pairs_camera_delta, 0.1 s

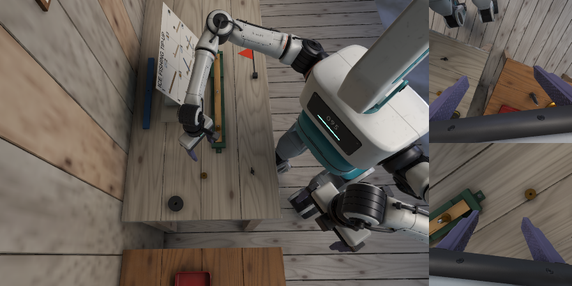R -47 24 1065, 11 42 90, -64 72 -26, 84. L 271 206 718, 4 38 92, 51 78 -35, 128. Base. Camera 1074, -4 -38 -92

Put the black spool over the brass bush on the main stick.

R: position x=-25 y=+38 z=-15 rotation rx=+2.2 ry=-10.6 rz=-11.4 | L: position x=+0 y=+0 z=+0 rotation rx=+0.1 ry=+0.0 rz=+0.0 | base forward=+0 left=+0 turn_left=+0.0
